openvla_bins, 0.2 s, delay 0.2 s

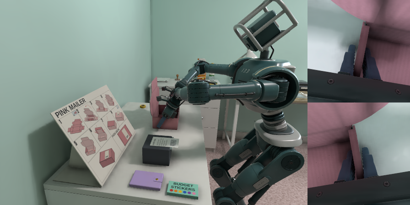R 69 59 1317, -49 76 42, 16 -40 90, 15. L 32 127 1109, -51 82 26, 17 -19 97, 15. Base. Camera 483, -1 -95 -30

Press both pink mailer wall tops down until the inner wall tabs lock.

134 108 119 115 129 129 59 135 102 121 140 129 124 61 128 128 128
